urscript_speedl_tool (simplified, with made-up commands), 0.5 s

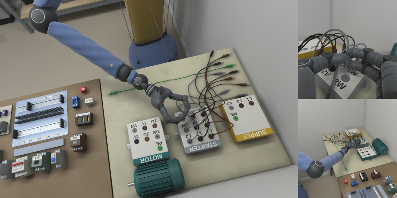R 93 739 230, 76 4 -65, -65 -4 -76, 6, tips 0 -15 158, 15 13 160, -15 14 160. Camera 846, -8 92 39, 100 9 0

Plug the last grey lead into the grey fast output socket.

speedl(in_tool([-0.028, 0.002, -0.002, 0.00, -0.04, 0.00]), a=5)
rq_move(255)
set_thumb([0.000, 0.000, 0.000])
set_index([0.000, 0.000, 0.000])
set_middle([0.000, 0.000, 0.000])
